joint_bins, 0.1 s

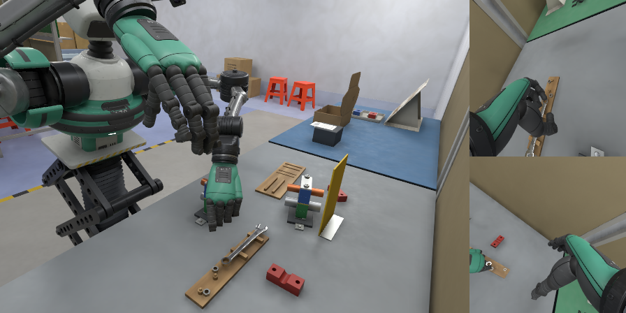R joints 113 43 -66 81 -110 92 -147, 632 -228 359, 0 0 -100, 100 0 0, 96, tips 15 -12 123, 21 106 124, 4 106 125, -13 107 122, -28 104 102. L joints 101 20 -95 82 85 -49 13, 576 -79 85, -6 -2 -100, -62 79 2, 18, tips 17 -23 106, 17 -68 107, 6 -44 74, -10 -41 66, -22 -39 59. Torso joints 172. Base. Camera 889 -473 483, -51 76 -42, 81 58 6

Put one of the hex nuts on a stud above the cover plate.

128 128 128 128 128 128 128 255 128 128 128 128 128 128 128 128 128 128 128 128 128 128 128 127 116 125 117 117 129 147 37 128 124 128 128 128 128 127 128 128 128 128 128 128 128 128 128 128 128 128
